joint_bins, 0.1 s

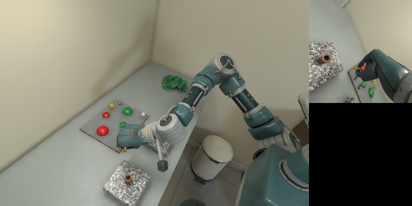R joints 117 14 -105 112 59 -65 67, 510 132 893, 33 -14 -94, 75 63 17, 2, tips 15 34 124, 16 57 125, 6 44 67, -10 41 60, -21 40 54. Torso joints 502. Camera 286 387 1429, 35 -66 -67, -81 -57 14

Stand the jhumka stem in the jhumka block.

131 122 127 131 123 124 126 0 128 128 128 128 128 128 128 128 128 128 128 128 128 128 128 128
